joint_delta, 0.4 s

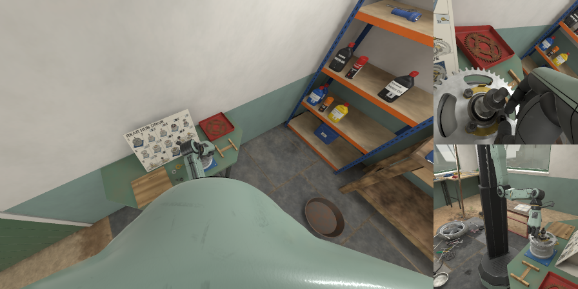R joints -15 3 102 -27 -87 55, 549 48 144, -7 6 -100, 73 -68 -9, 5, tips 22 39 129, 24 74 131, 8 52 85, -13 48 76. Torso joints 827. Base. Head -3 58. Camera 99 -4 992, 53 -3 -85, -5 -100 0

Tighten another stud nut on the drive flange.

R547469529597601275501t501500500i500500500m500500504r500500503 B500500500
